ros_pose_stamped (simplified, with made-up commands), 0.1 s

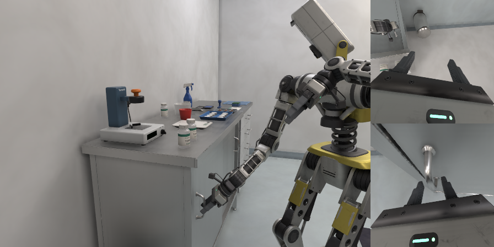R 529 -230 627, 61 -36 -71, -51 -86 0, 44. L 396 113 1099, 67 -21 -71, 64 65 41, 83. Camera 1023 721 1257, -39 -90 -21, -92 40 -2
right_pose: {position: {x: 0.5286, y: -0.2297, z: 0.6273}, orientation: {x: 0.892, y: -0.241, z: 0.369, w: 0.102}}
right_gripper: {position: 0.0443}
left_pose: {position: {x: 0.3965, y: 0.1133, z: 1.0991}, orientation: {x: 0.414, y: 0.826, z: 0.061, w: 0.378}}
left_gripper: {position: 0.0834}

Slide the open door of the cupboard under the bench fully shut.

right_pose: {position: {x: 0.5265, y: -0.2289, z: 0.6283}, orientation: {x: 0.892, y: -0.239, z: 0.367, w: 0.108}}
left_pose: {position: {x: 0.3965, y: 0.1134, z: 1.0990}, orientation: {x: 0.414, y: 0.826, z: 0.061, w: 0.378}}
